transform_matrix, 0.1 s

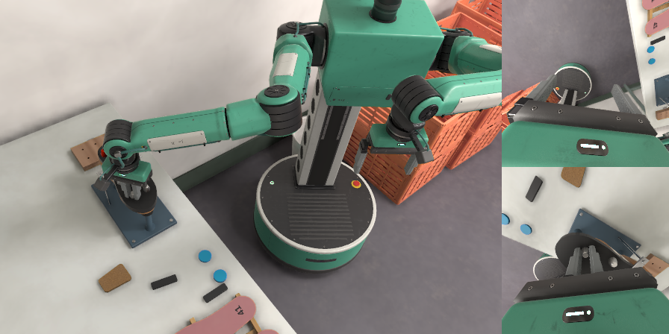R 499 -698 174, 1 0 -100, -27 -96 0, 16. L 570 -97 386, 0 0 -100, 0 -100 0, 110. Base. Camera 1189 -475 1125, -64 8 -77, 3 100 7
right matrix: 0.964 -0.267 0.006 0.499 -0.267 -0.964 -0.001 -0.698 0.006 -0.001 -1.000 0.174; gripper: 0.016
left matrix: 1.000 0.001 -0.003 0.570 0.001 -1.000 0.002 -0.097 -0.003 -0.002 -1.000 0.386; gripper: 0.110
base: 0.000 0.000 0.000

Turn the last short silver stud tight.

right matrix: 0.862 -0.507 0.005 0.498 -0.507 -0.862 -0.002 -0.699 0.005 -0.001 -1.000 0.174; gripper: 0.006
left matrix: 1.000 0.001 -0.003 0.570 0.001 -1.000 0.003 -0.097 -0.003 -0.003 -1.000 0.386
